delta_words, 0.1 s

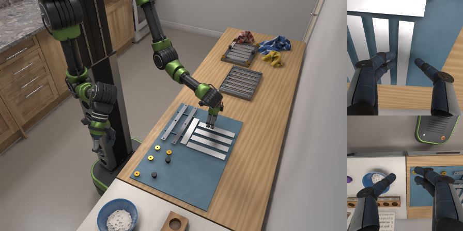R -277 819 670, 0 100 0, 38 0 93, 39, tips 0 -28 145, 12 27 147, -12 27 147. L 207 985 971, 0 100 1, 44 -1 90, 39, tips 0 29 145, 12 -28 146, -12 -28 147. Base. Camera 1904, 0 69 72, 100 0 0

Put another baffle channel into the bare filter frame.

R tipaway 0t500500500i500499500m500500500 L down 3 tipaway 0 close 1t500500500i500500500m500500500 B500500500
